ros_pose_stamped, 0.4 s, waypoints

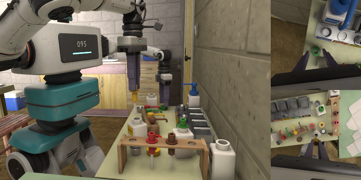R 350 15 218, -1 0 -100, 0 -100 0, 19. L 323 424 38, 0 0 -100, 60 -80 0, 60. Base. Camera 649 -574 359, -44 87 -23, 90 44 -3
right_pose: {position: {x: 0.3505, y: 0.0154, z: 0.2177}, orientation: {x: 1.000, y: 0.001, z: -0.004, w: 0.000}}
right_gripper: {position: 0.0187}
left_pose: {position: {x: 0.3232, y: 0.4243, z: 0.0383}, orientation: {x: -0.948, y: -0.319, z: 0.002, w: 0.000}}
left_gripper: {position: 0.0605}
base: {forward: 0.0000, left: 0.0000, turn_left: 0.000}

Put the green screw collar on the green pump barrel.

right_pose: {position: {x: 0.3576, y: 0.0146, z: 0.2127}, orientation: {x: 1.000, y: 0.000, z: -0.001, w: 0.000}}
right_gripper: {position: 0.0108}
left_pose: {position: {x: 0.3230, y: 0.4244, z: 0.0382}, orientation: {x: -0.948, y: -0.319, z: 0.002, w: 0.000}}
